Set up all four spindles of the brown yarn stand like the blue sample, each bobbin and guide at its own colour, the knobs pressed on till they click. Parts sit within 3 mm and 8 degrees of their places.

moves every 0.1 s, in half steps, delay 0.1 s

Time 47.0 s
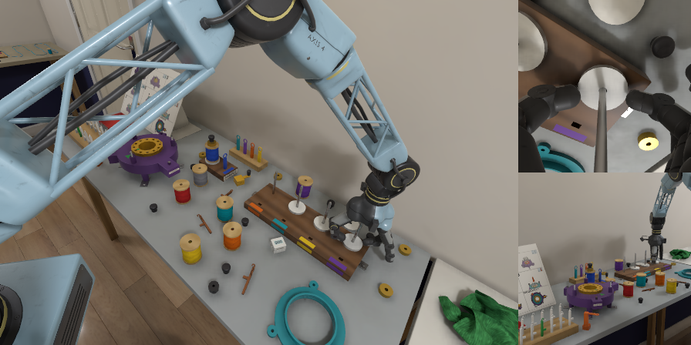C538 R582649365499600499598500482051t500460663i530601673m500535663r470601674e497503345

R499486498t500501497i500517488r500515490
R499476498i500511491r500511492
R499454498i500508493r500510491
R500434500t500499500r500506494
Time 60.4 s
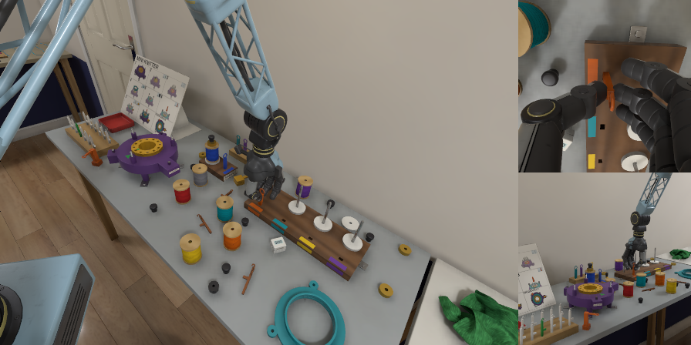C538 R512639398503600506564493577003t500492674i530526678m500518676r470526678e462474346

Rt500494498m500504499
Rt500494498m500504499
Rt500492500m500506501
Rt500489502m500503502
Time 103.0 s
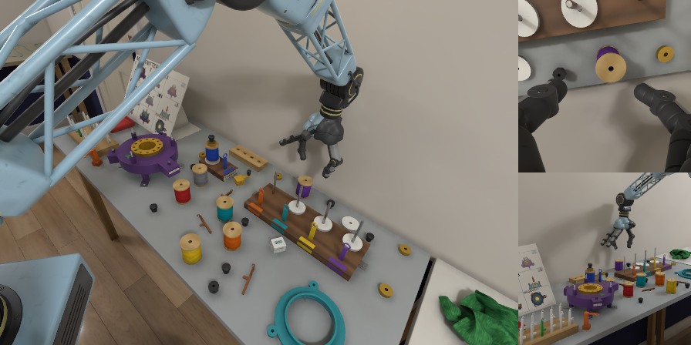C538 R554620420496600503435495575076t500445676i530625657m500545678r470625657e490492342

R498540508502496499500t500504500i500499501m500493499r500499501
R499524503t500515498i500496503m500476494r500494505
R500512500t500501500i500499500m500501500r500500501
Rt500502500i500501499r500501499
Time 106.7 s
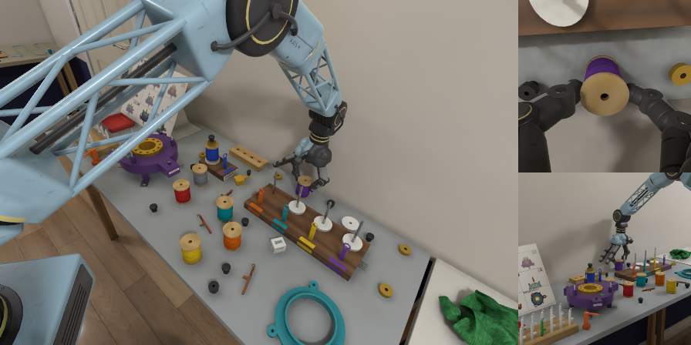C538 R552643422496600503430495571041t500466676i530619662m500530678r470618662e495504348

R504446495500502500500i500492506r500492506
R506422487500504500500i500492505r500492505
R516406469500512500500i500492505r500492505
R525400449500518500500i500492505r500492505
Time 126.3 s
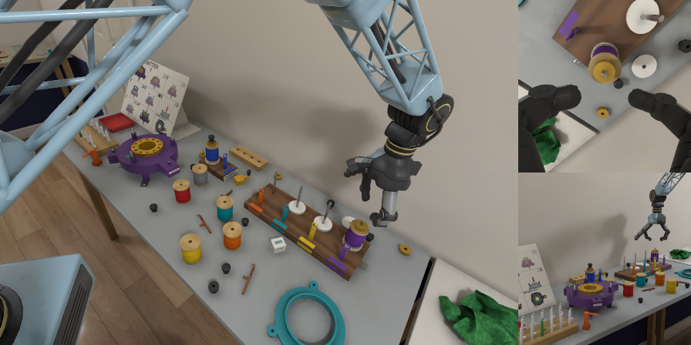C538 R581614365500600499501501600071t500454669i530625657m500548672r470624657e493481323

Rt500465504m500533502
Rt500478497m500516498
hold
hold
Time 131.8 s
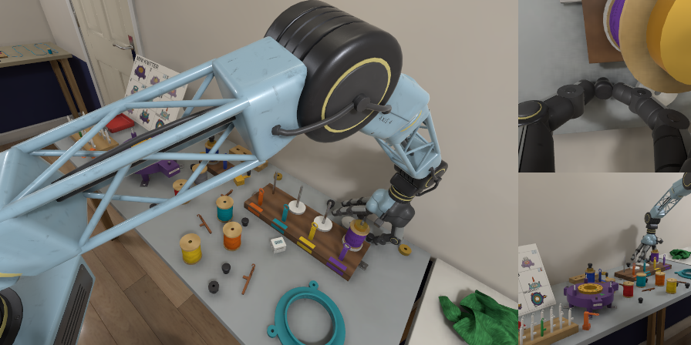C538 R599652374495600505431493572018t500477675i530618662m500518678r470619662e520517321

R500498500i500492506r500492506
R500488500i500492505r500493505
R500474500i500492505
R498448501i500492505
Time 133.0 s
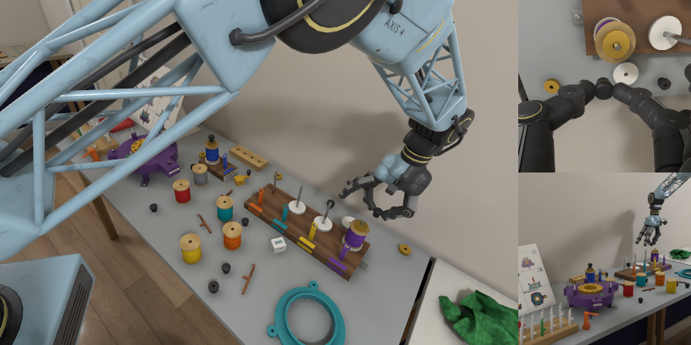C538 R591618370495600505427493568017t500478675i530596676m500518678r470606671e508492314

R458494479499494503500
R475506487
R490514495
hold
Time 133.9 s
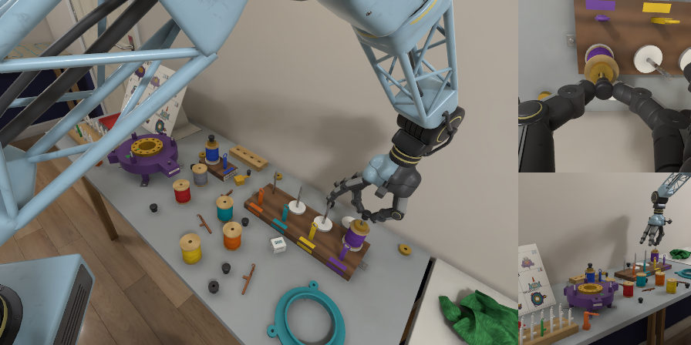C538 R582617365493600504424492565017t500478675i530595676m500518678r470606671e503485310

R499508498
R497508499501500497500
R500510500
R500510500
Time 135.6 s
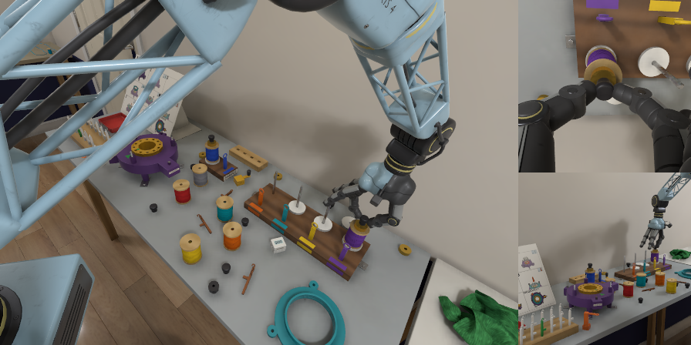C538 R582622365496600505424494565015t500480674i530600674m500518677r470606672e504486311

R497530499500500500500i500496501r500503498
Rt500533483
hold
hold
R497518499
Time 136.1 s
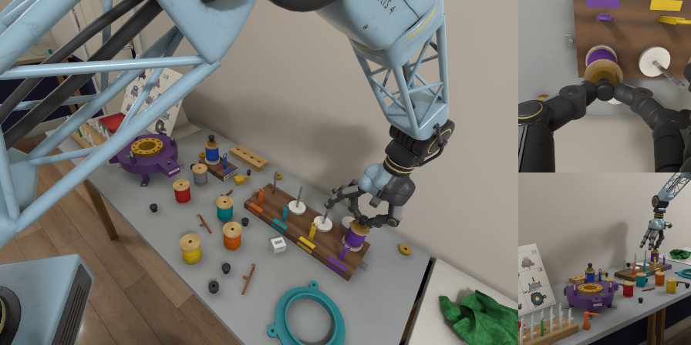C538 R582623365496600505424494565015t500480674i530595676m500519677r470606672e504486311

R498508501
R498502501
R498496501
hold
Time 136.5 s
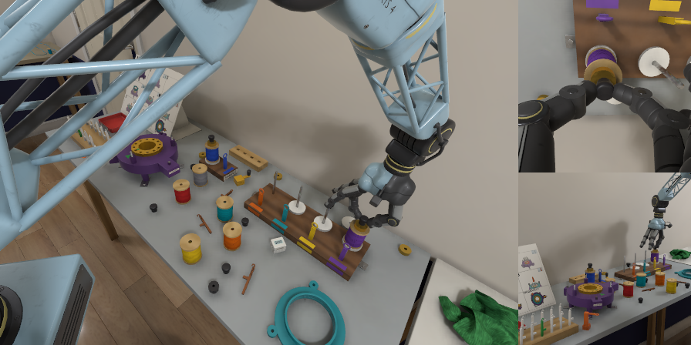C538 R582623365496600505424494565015t500480674i530595675m500518677r470606672e504486311

R500496500
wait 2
R500498500t500518493m500472487r500501499
Rt500499500m500499500r500501500
R500500500m500500501
R500502500m500500499r500502499
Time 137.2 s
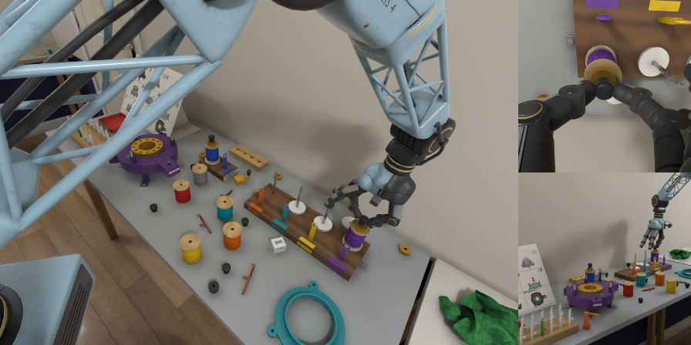C538 R582622365496600505424494565018t500478675i530595675m500519678r470605673e504486311

Rt500500499m500500499
Rt500499499i500502499m500501499
Rt500496500m500504500r500501500
Rt500496500
R500492500
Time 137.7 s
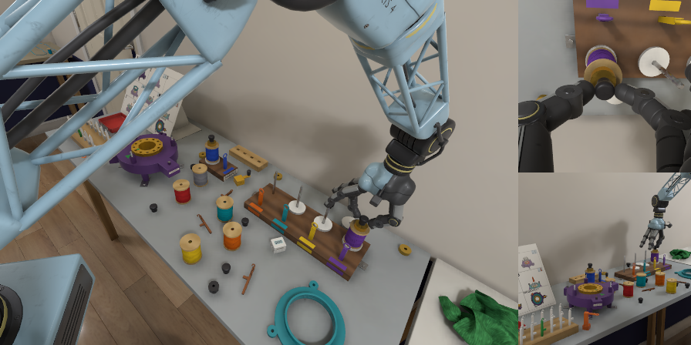C538 R582623365496600505424494565024t500476675i530596675m500522677r470607671e504486311

R499482498i500512494m500502500r500508494
R497464499t500499501i500516491r500511492
R497454499t500499501i500520488r500509493
R500452500t500499501i500514490m500501501r500514489
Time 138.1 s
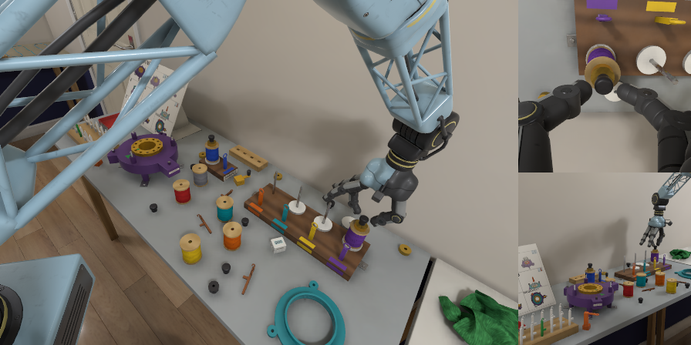C538 R581617365496600505424494565029t500473675i530611667m500525677r470612668e502483310

R500460500i500511492
R500474500i500508494
R500484500
R500492500r500503497
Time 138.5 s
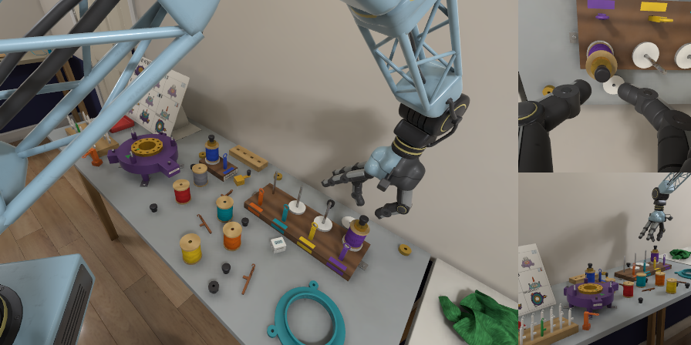C538 R581611365496600505424494565030t500472676i530623658m500526678r470622659e500481309

hold
hold
Rr500503497
Rt500499501i500500499m500501500r500504496
Rt500490504m500509503
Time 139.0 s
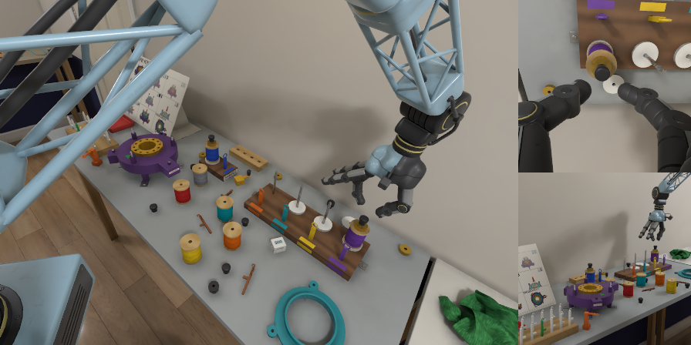C538 R581610365496600505424494565030t500472676i530624657m500526678r470621660e500481309

Rt500470507i500501499m500530505
Rt500450504i500505496m500551503
Rt500446497i500505496m500554497r500503497
Rt500460494i500503497m500538494
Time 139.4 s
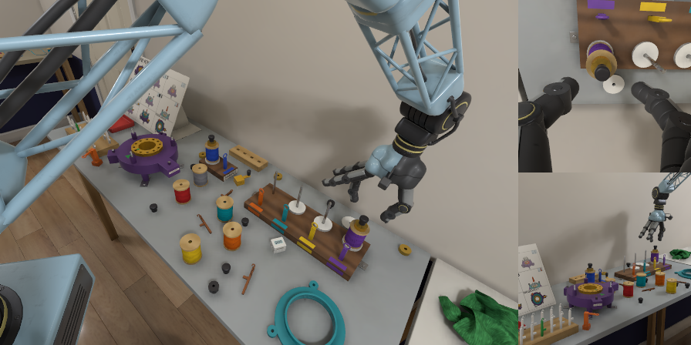C538 R581610365496600505424494565100t500439683i530624658m500563684r470622660e500481309

Rt500476494
Rt500489496
Ri500503497r500503497
Rt500500499i500502498m500499500r500504496
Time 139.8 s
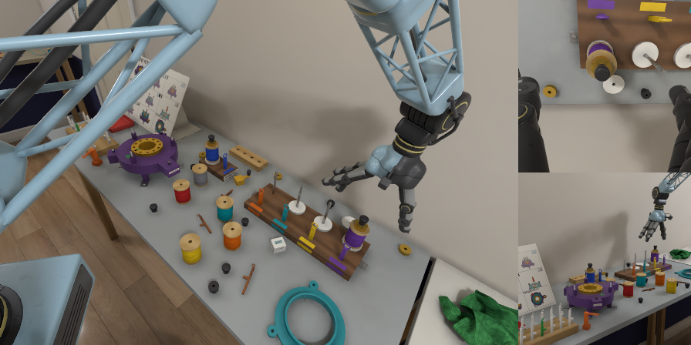C538 R581610365496600505424494565153t500409677i530622659m500589678r470621661e500481309

R504498502498498497500t500504499m500495500r500504496
R510498508497496492500t500508500m500492500
R518496517495492484500t500510499i500503497m500490499
R527498523491490478500t500510499m500490499
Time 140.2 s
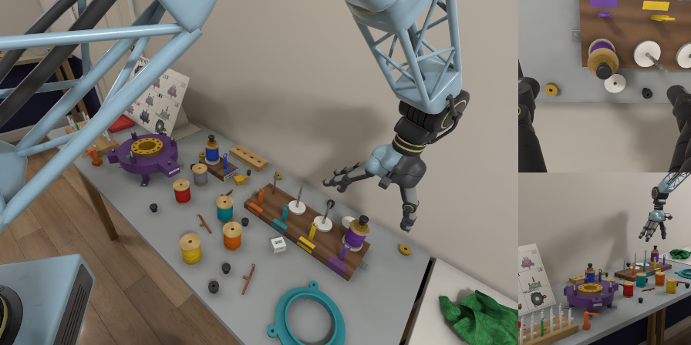C538 R583610366499600503423497564146t500414677i530621660m500583679r470620661e499480311

R536496531489486471500t500509499m500490499
R543498534488484465500t500507500m500490500
R545506533488484463500t500506500m500489500
R541516535491484463500t500506500m500489500
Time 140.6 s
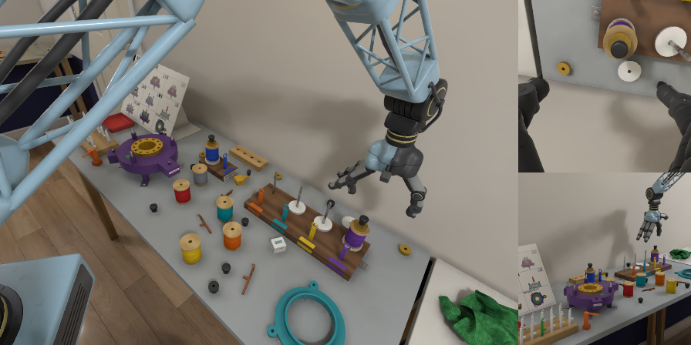C538 R591610372519598497418518555123t500424676i530621660m500570678r470620661e494481321

R535534530492486469500t500507500m500488500
R528546522494490475500t500508499m500488500
R519558514495492482500t500508500m500488501
R514558510499494487500t500509500m500488500
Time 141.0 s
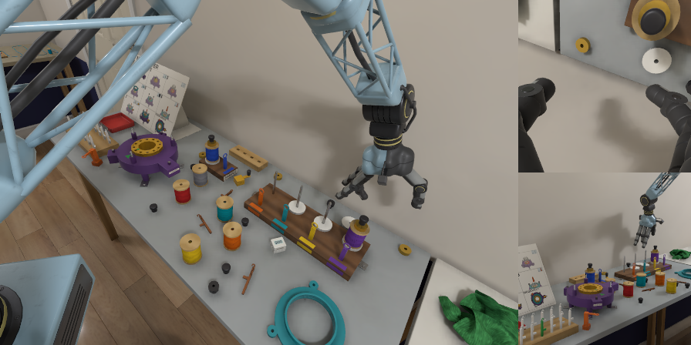C538 R598615377536593494419534548104t500431676i530621660m500558678r470620661e493484329

R508556505t500509500m500488495
R504548502500500496500t500509500m500488489
R501538502t500509500m500494493
R500528500t500510500m500496493
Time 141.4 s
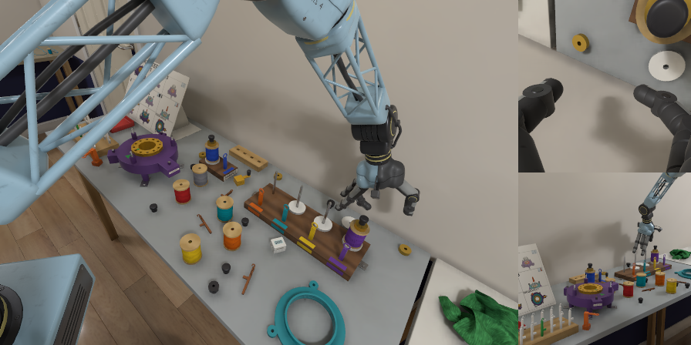C538 R600627378542591494420540545076t500441676i530621660m500540671r470620661e494491336

R502518499t500510499m500498496
R500512500t500510494
Rt500511489m500500498
Rt500509495m500496498
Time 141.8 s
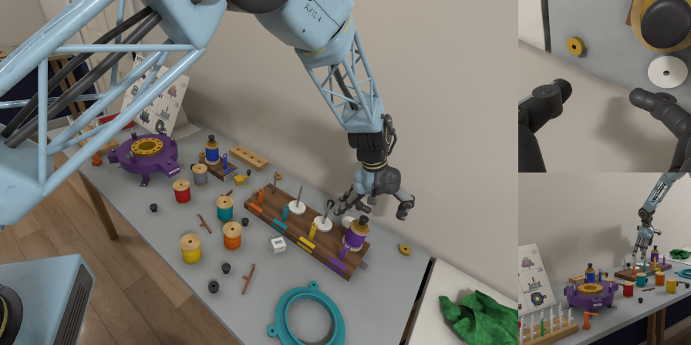C538 R600631379542590494420540545062t500453673i530621660m500538666r470620661e494493337

R499500498t500512501i500501499m500483494r500502498
Rt500500497i500504496m500501500r500505496
R500500500t500502496i500504497m500500501
R506502501t500498494m500507498r500504497
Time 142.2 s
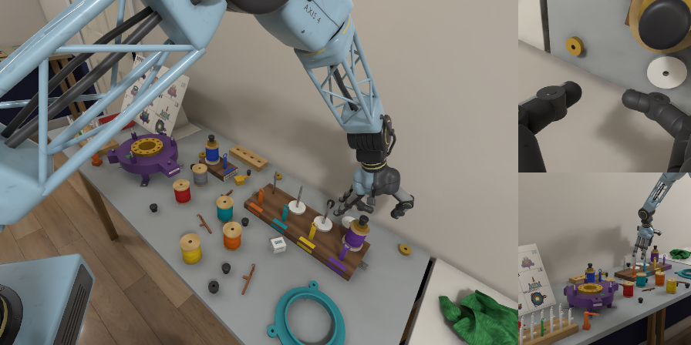C538 R600631378542590494420540545045t500462669i530620661m500531663r470620661e494493337

R515506502t500498496i500505496m500505501r500504496
R528514503i500502498
R541518505500498500500r500502498
R552524507
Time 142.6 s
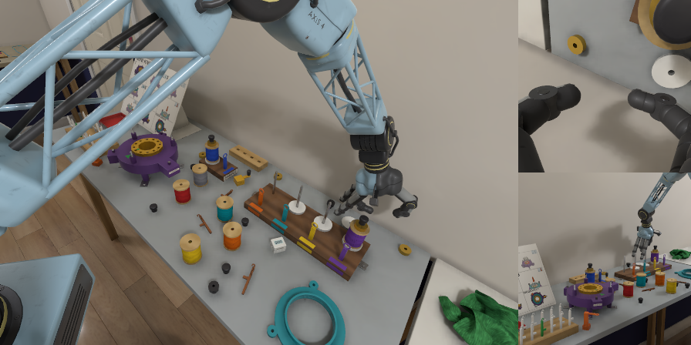C538 R604633379542590494420540545053t500461663i530624658m500537665r470624657e498497337

R559526508i500503498
R552528507502500499500
R543528504i500502498
R525526503
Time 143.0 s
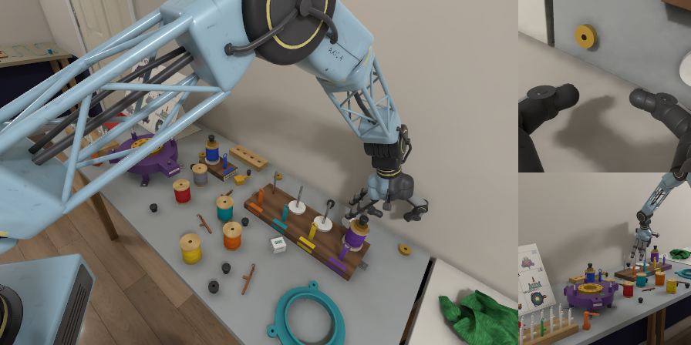C538 R614638381542591494420540545055t500460664i530624658m500538665r470625657e504505337

R509528504
R501522502
R499514498
hold
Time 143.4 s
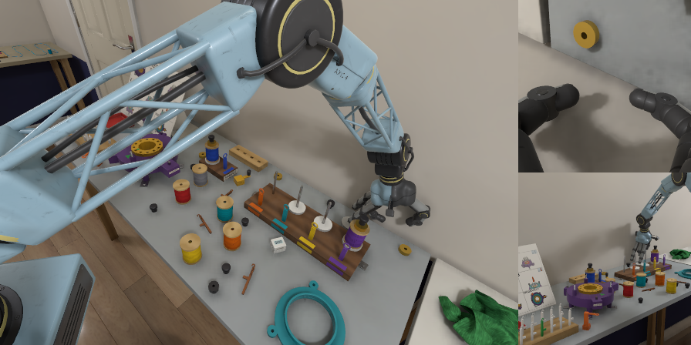C538 R617643381542590495420540545054t500460663i530625657m500538665r470625657e507511337

R497502499
hold
hold
R500502500499500498500
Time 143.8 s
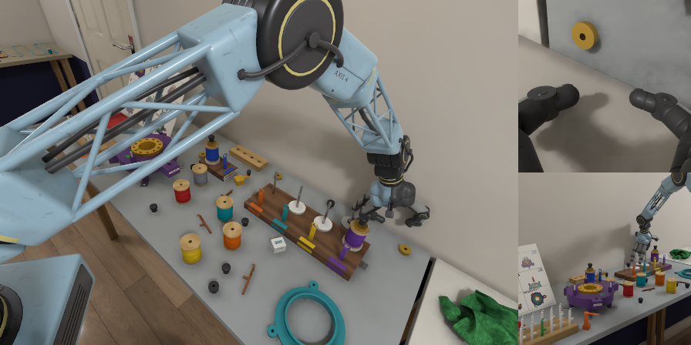C538 R617644381542591495420540545054t500460663i530625657m500538665r470625657e508511337

R502504499
R502504496
R508504490i500499501
R517502482
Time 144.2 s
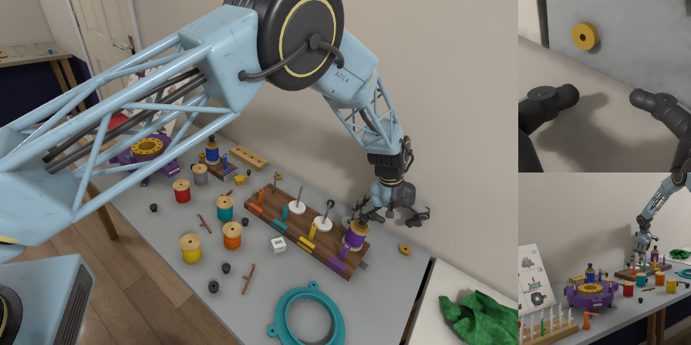C538 R617644381542591495420539545054t500460663i530626656m500538665r470625657e508511337

R523502473498500497500i500497502
R531502464
R535502461i500496503
R539502457
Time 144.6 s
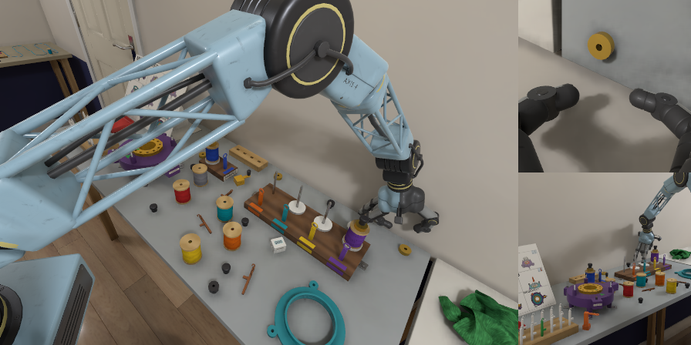C538 R623644374542591494420540545054t500460663i530626655m500538665r470625657e511513333

R541502456i500498502
R541500456
R539500457
R537500458i500496504
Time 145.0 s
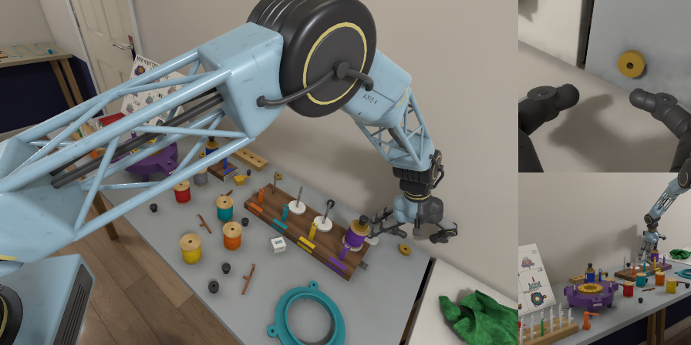C538 R631644365542591494420540545054t500460663i530626655m500538665r470625657e516515327

R535500459
R533502463i500495505
R529502467
R523502473
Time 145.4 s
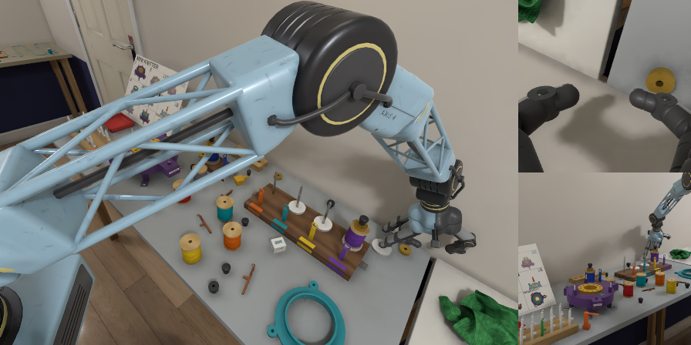C538 R638644358542591494420540545054t500460663i530625656m500538665r470625657e520517321

R518502479
R513500487
R509500492i500497503
R503492498
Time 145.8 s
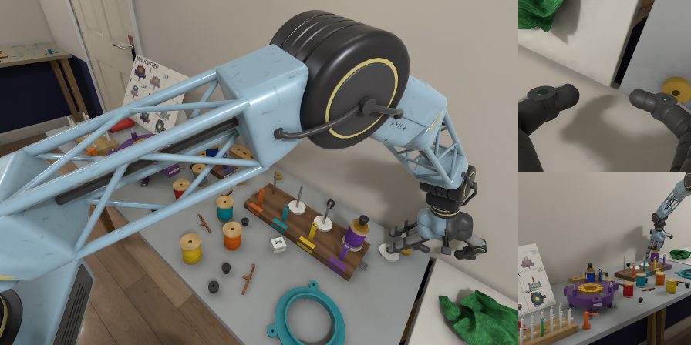C538 R640644355542591495420540545054t500460663i530624658m500538665r470625657e521518319

R497480499i500498502
R486470504501506502500
R473468510502514511500i500502498
R459484517503522519500
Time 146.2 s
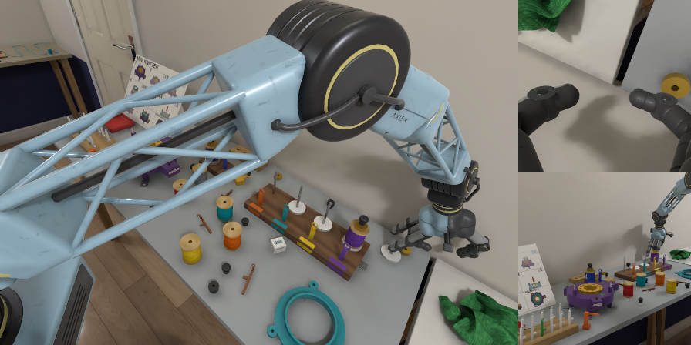C538 R638639355540592494421537549055t500460663i530622659m500538665r470625657e520515319

R448504519503526524500
R441516518507528526500i500504497
R438516518509530525500
R440514517509530525500i500503497
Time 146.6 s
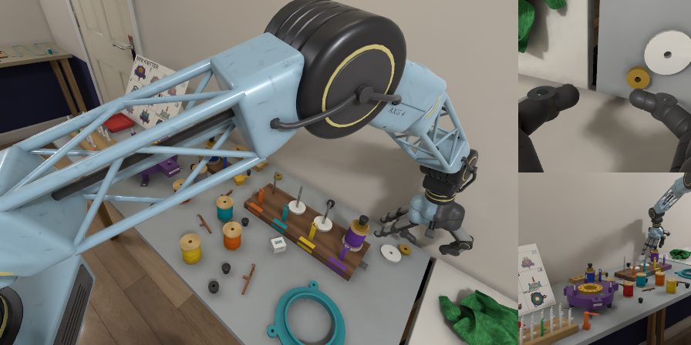C538 R626641359522597492427522565055t500460663i530624658m500538665r470625657e520516320

R442514517509528525500i500501499
R449514516510524524500
R455512512510522520500
R463508509510518515500
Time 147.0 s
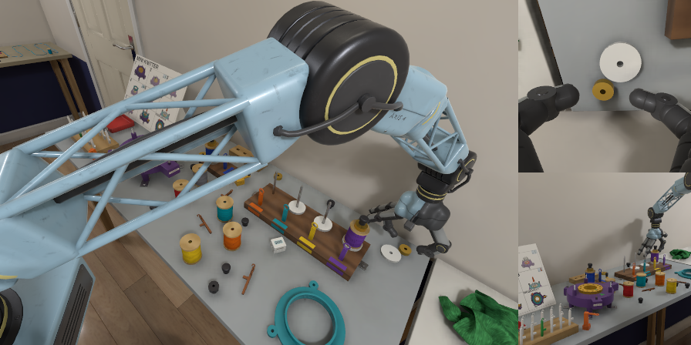C538 R615644362506600495438508578055t500460663i530625657m500538665r470625657e521517319

R470506509507514512500
R482504505505508508500
R489502502503506505500
hold
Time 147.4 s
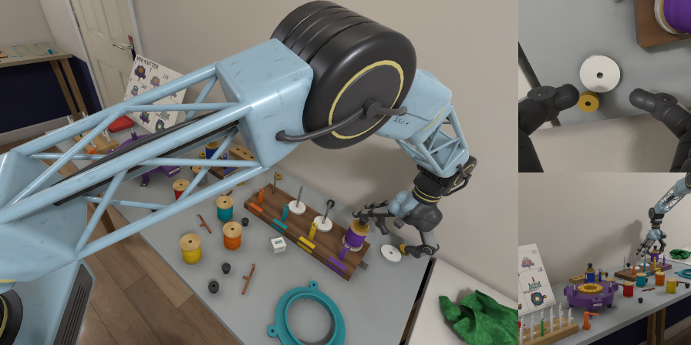C538 R611645364500600499443501582055t500460663i530625657m500538665r470625657e521517317

hold
R500500500
hold
hold
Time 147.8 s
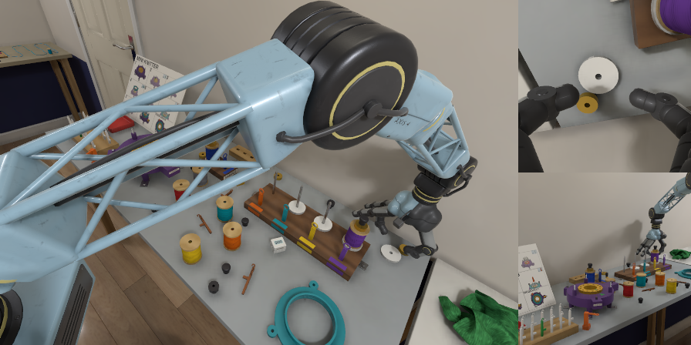C538 R610645364500600499444500583055t500460663i530625657m500538665r470625657e521517317

R501502497
R502510496
R505522492501500502500
R506530491
R506536494
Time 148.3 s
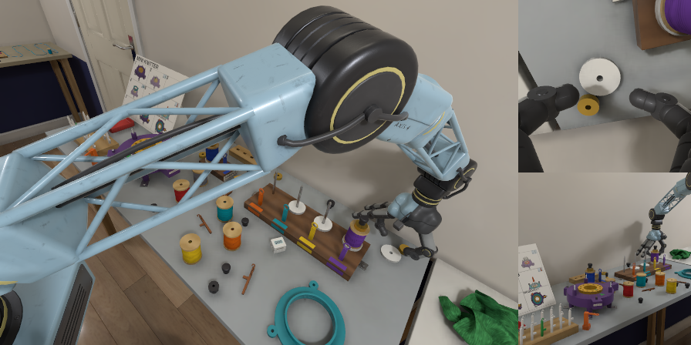C538 R611648363499600500444500583055t500460663i530625657m500538665r470625657e523520316

R502536499
R498532501
R498524501
R500516500
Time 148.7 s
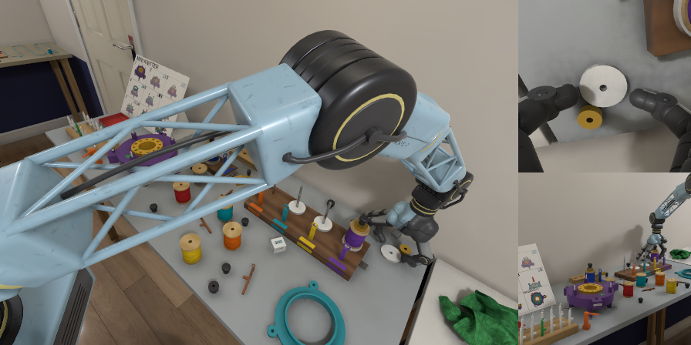C538 R611655362499600500444500583055t500460663i530625657m500538665r470625657e524524317

R500508500
R499504498
hold
R500500500
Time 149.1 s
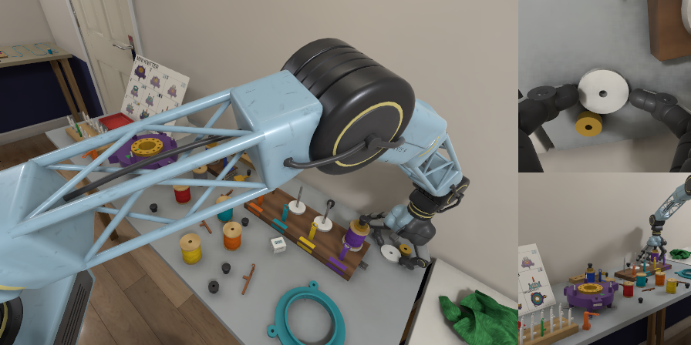C538 R612656362499600500444500583054t500460663i530625657m500538665r470625657e524525317

hold
Rt500501497m500498497
Rt500505495m500495495
R500502500
Rm500496498
Rm500497499
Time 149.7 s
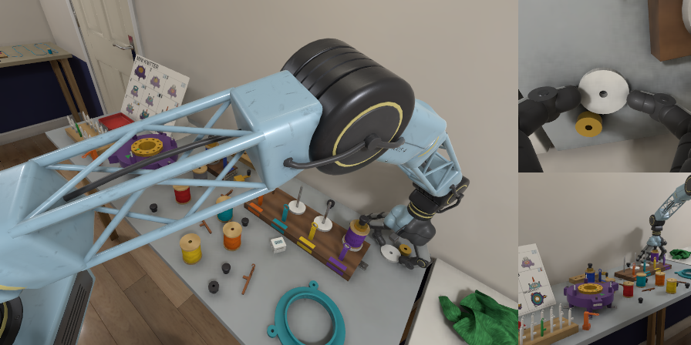C538 R612657362499600500444500583046t500464659i530625657m500533661r470625657e525525317

Rm500499500
Rt500499503i500499501m500496498r500499501
Rt500501503i500493506m500493498r500493506
R498498501t500502502
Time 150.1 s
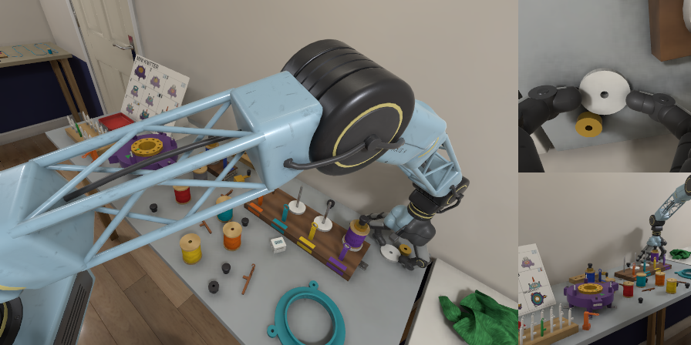C538 R612657362499600500444500583046t500464659i530625657m500533661r470625657e525525317

R498496501t500504498i500493506m500494498r500493506
R500498500i500492506r500492506
Rt500505497i500492506r500492506
R500498500i500492506r500492506
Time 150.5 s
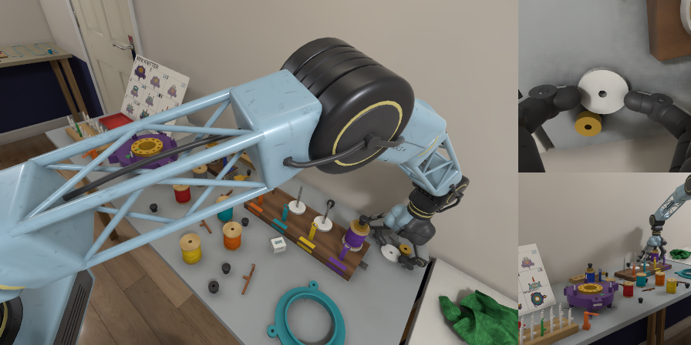C538 R611656362499600500444500583044t500464660i530617664m500531660r470617664e524525317

Ri500492505r500492505
Ri500492505m500494499r500492505
hold
Ri500493504r500493504
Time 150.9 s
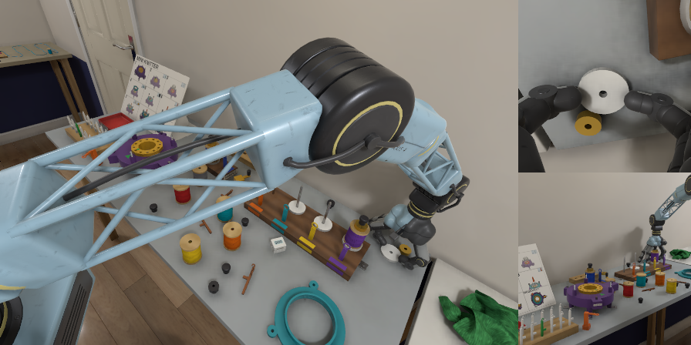C538 R611656362499600500444500583044t500464659i530607670m500531660r470607670e524525317

R499498498i500495503m500493498
R499488498t500507497m500489496r500496502
R499472498t500508497i500496502m500488496r500496502
R500444500t500508496m500488495r500496502
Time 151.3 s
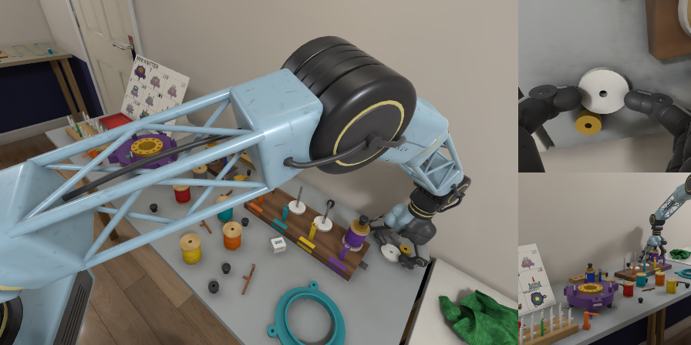C538 R611655362499600500444499583044t500464659i530602673m500531661r470602673e524523316

R498418501i500498501r500496502
R497396502i500497501r500496502
R490384504500504500500
R475382513500516500500
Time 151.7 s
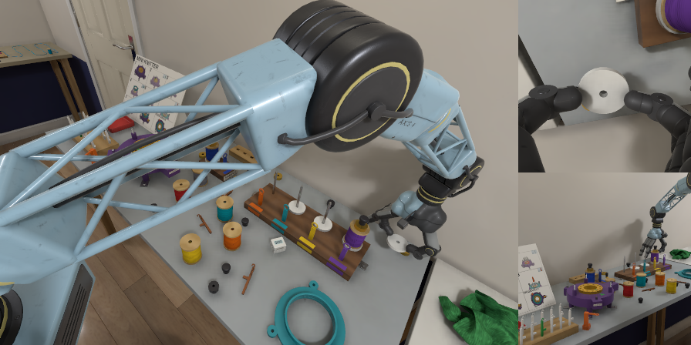C538 R611637362499600500444500583044t500464659i530598675m500531661r470598675e519511315

R452392525500528500500i500497501r500498500
R427420541501544502500
R411446549499554503500
R403472556499560503500
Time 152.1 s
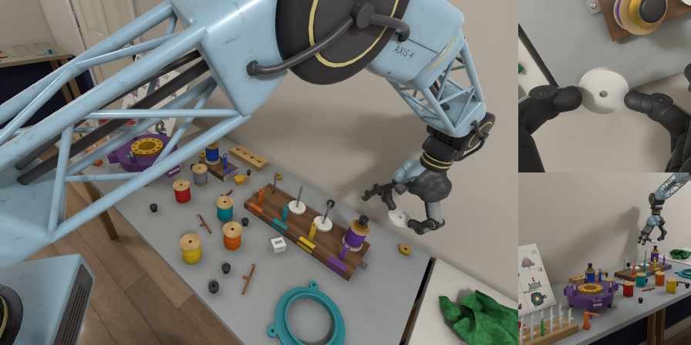C538 R600618368500600501465499594044t500464659i530595676m500531661r470595676e508495319

R401486557498562501500
R400498556498562501500
R399502557500562500500
R400506559501562502500
